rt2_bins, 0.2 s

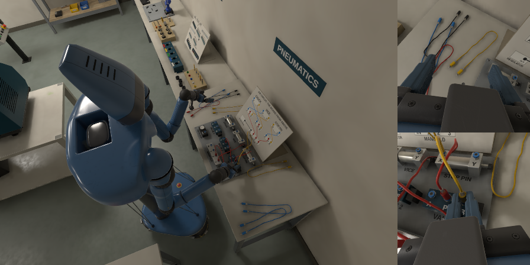R 498 -129 867, 77 31 -56, 38 -93 0, 11. L 502 371 1018, 72 26 -64, 34 -94 0, 94. Base. Camera 175 -661 2134, 12 56 -82, 93 -34 -10

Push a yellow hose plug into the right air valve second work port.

0 128 127 123 127 128 128 254 128 128 128 128 128 128 0 128 128 128
